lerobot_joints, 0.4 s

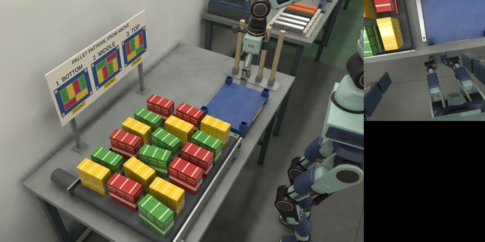R joints -21 8 -9 112 1 60 12, 422 93 294, 0 0 -100, 0 -100 0, 138. Torso joints 424. Base. Camera 217 1182 1065, 30 -66 -69, -91 -41 0
{"j1.pos": -21.4, "j2.pos": 8.1, "j3.pos": -8.7, "j4.pos": 112.4, "j5.pos": 1.4, "j6.pos": 59.6, "j7.pos": 12.1, "grip.pos": 100, "t1.pos": 424.2, "forward.pos": 0.0, "left.pos": 0.0, "turn_left.pos": 0.0}

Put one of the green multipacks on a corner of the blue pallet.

{"j1.pos": -21.4, "j2.pos": 8.0, "j3.pos": -8.7, "j4.pos": 112.4, "j5.pos": 1.4, "j6.pos": 59.6, "j7.pos": 12.2, "grip.pos": 100, "t1.pos": 424.2, "forward.pos": 29.8, "left.pos": 58.7, "turn_left.pos": 0.1}
